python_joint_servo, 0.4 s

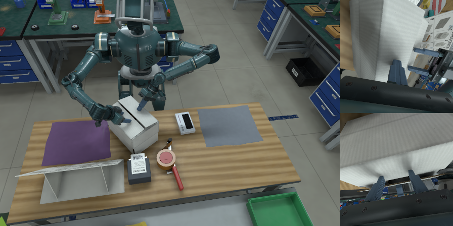R joints 83 28 -73 69 120 -97 -82, 489 -80 212, -40 50 -77, -79 -62 1, 59. L joints 119 34 -119 125 -114 33 145, 435 -2 216, 43 -57 -70, 42 -56 71, 0. Torso joints 373. Base. Camera 1208 51 1167, -61 10 -79, 9 99 5
right.servo_j([1.456, 0.488, -1.282, 1.210, 2.091, -1.699, -1.429])
right.gripper.move(0.059)
left.servo_j([2.085, 0.599, -2.072, 2.177, -1.993, 0.568, 2.532])
left.gripper.move(0.000)
torso.move(0.373)
base.move(0.000, 0.000, 0.000)

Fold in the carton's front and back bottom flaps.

right.servo_j([1.448, 0.483, -1.287, 1.203, 2.085, -1.697, -1.434])
right.gripper.move(0.060)
left.servo_j([2.056, 0.594, -2.073, 2.172, -2.026, 0.569, 2.546])
